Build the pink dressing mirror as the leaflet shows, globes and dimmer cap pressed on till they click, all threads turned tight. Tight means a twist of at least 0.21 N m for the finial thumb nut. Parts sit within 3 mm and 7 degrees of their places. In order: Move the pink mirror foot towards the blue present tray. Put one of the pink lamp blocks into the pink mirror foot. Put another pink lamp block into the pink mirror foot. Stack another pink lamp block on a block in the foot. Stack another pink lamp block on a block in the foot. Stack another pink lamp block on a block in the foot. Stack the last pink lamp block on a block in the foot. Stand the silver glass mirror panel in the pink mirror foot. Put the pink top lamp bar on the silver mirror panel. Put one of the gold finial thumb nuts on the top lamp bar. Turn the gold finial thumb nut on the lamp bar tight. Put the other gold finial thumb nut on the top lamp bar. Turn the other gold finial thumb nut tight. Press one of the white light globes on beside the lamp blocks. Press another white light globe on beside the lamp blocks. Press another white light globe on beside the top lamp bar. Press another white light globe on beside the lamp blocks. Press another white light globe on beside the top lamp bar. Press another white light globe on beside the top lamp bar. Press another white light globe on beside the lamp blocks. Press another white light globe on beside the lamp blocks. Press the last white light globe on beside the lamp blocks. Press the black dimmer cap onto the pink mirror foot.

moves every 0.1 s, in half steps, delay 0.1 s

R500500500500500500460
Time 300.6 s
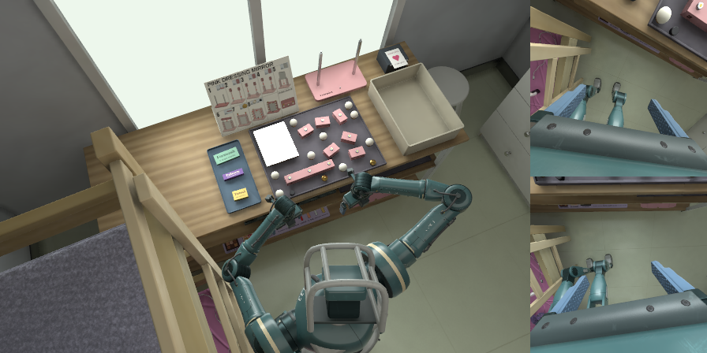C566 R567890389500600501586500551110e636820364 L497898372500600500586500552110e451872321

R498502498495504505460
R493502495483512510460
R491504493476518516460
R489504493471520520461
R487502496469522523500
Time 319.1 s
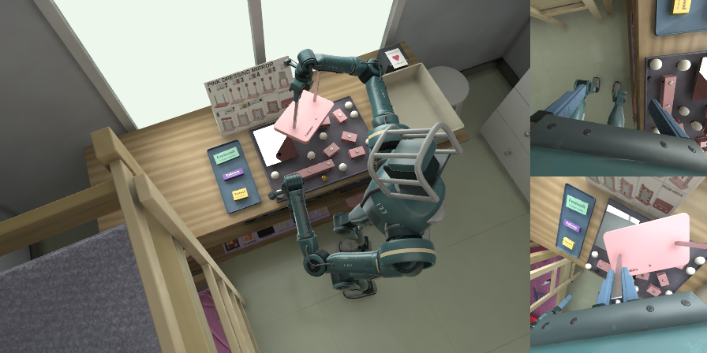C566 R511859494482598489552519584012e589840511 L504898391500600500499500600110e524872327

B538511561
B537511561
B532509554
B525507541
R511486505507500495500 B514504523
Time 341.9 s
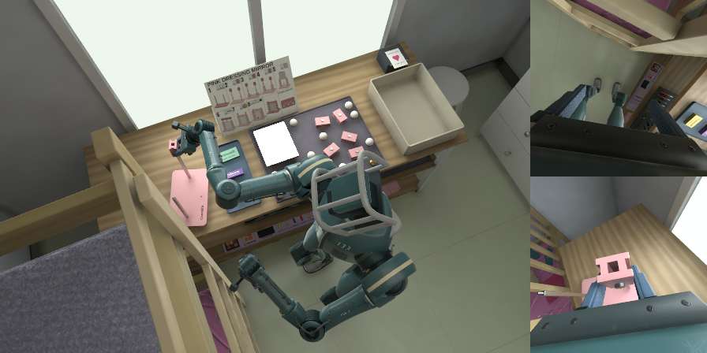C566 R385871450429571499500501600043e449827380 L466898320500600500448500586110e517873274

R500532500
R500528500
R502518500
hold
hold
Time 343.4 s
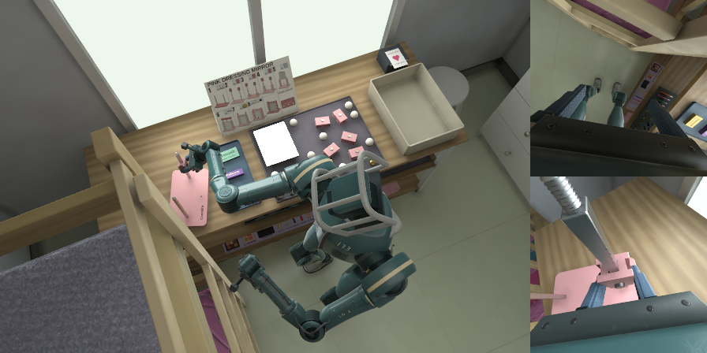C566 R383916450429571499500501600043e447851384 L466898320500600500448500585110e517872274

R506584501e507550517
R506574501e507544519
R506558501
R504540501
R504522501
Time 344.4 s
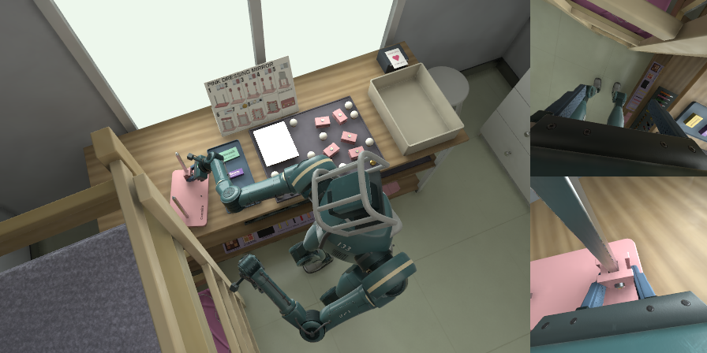C566 R383939450429570500500501600043e449866390 L466898320500600500448500585110e517872274

hold
R498498498
R504496497
R530486498
R559474500
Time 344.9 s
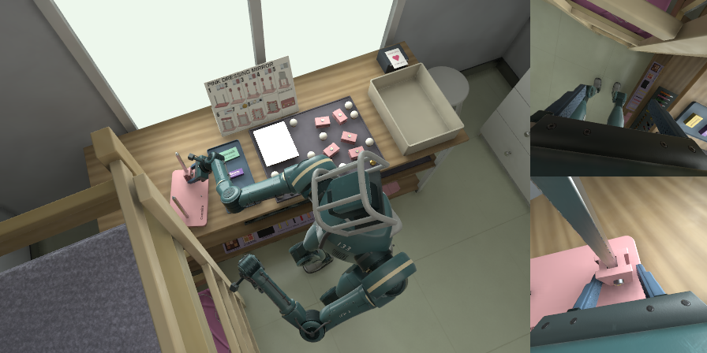C566 R385940450430571500500501600060e449866389 L466898320500600500448500585110e517872274

R581468501502500498500e502482469
R595468503503498495500e502482471
R602472506503498492500e503490477
R604474509505498489500e504498483
R605478513506500487500e503502492
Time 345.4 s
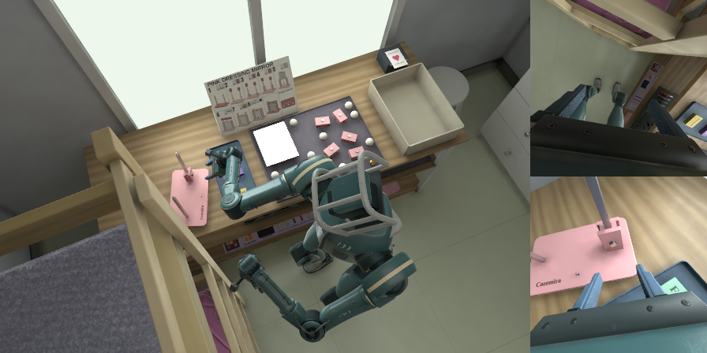C566 R410931451433574501500498600060e450863382 L466898320500600500448500586110e517872274

R605480515506500485500e502506500
R604482521504498483500e500512512
R605484527503498481500e501522522
R605488531505500479500e502526528
R606492537505500477500e501530536
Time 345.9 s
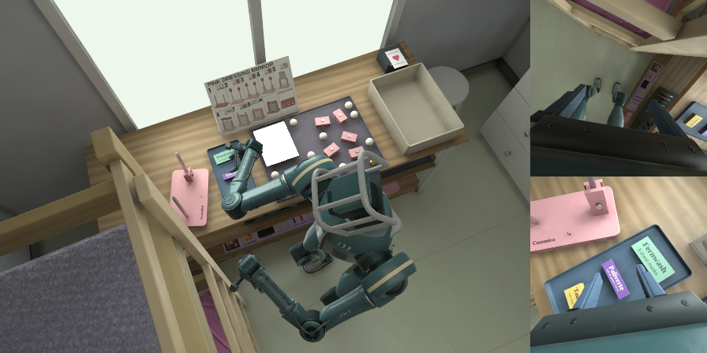C566 R439926457444583504498493600060e450865383 L466898320500600500448500585110e517872274

R603494542505500475500e503534548
R602498546504500473500e506536554
R600500550504500469500
R599502555503500467500
R597506559503502467500
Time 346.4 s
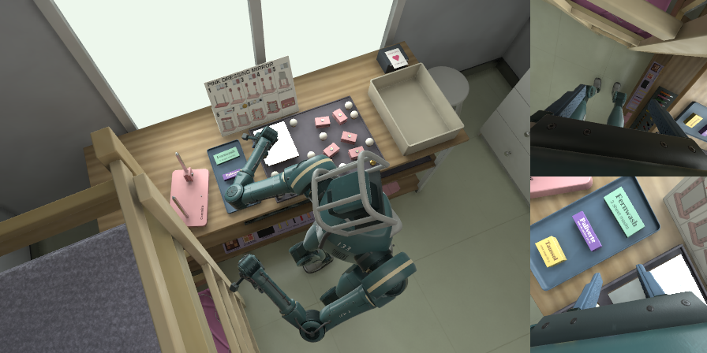C566 R467925469467594508496490599060e452875396 L466898320500600500448500585110e517872274

R596510561501502465500
R594510561501500464500e525536563
R592512562503500463500
R589512560501502464500
R587512560501502464500
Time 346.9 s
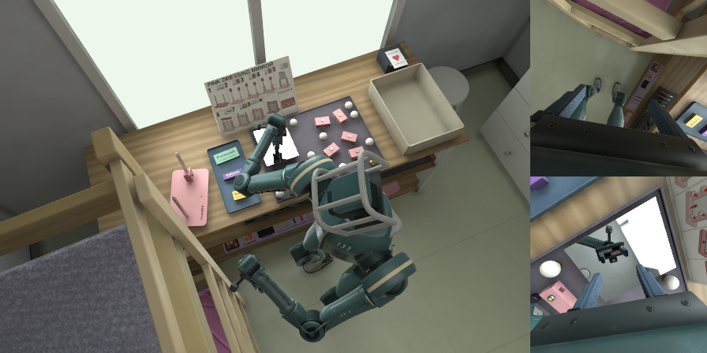C566 R492928486500599510493490599060e459886413 L466898320500600500448500585110e517873274

R585512559501502464500
R585510559501500464500
R585510557499500462500
R584510553499502462500
R586508550499502464500
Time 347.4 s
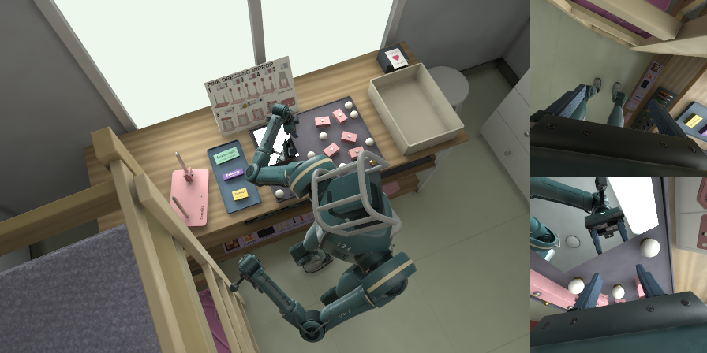C566 R516931502534594509491494599060e470894427 L466898320500600500448500585110e517873274

R586508550499500464500
R586506550499500464500
R583504547499500464500
R574504540499500468500
R561504532498500474500
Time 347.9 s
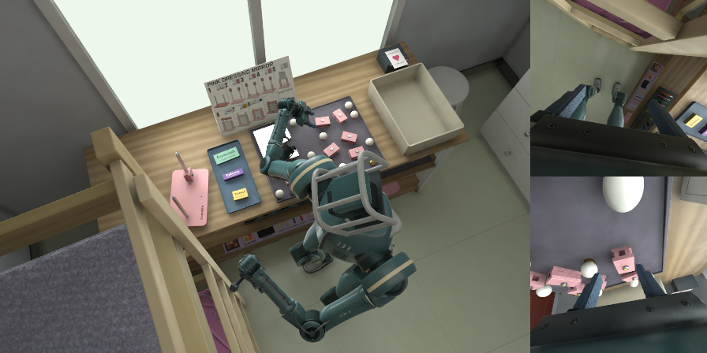C566 R539933515564577507490499600060e484899439 L466898320500600500448500585110e517873274

R535502517500500484500
R511500505
hold
hold
hold
hold
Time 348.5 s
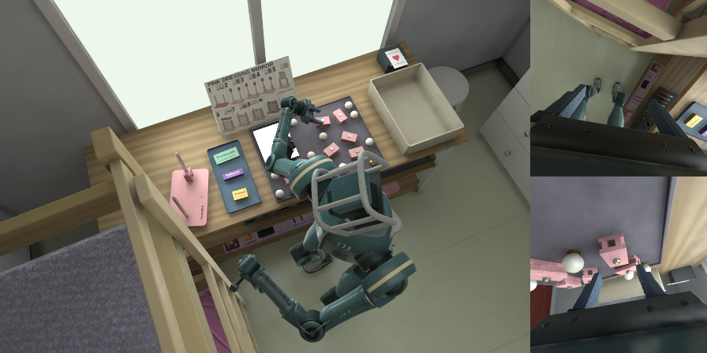C566 R546934519571570507490500600060e491901442 L466898320500600500448500585110e517873274

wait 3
R512516500
R527532502500498502500e536518499
R527540502e548524495
R518538501e544520496
R506538501e538516497
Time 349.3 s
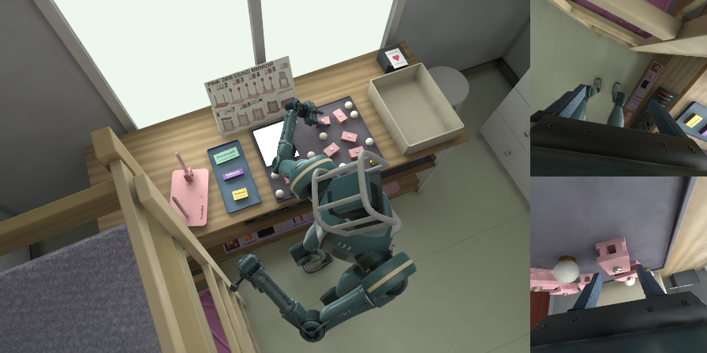C566 R550939519570571507490500599060e497904441 L466898320500600500448500586110e517872274

R502534502500500500460e534514497
R502522500500500500460e526510496
R500508500500500500460e516506498
R498502500500500500460
R500502500500500500460
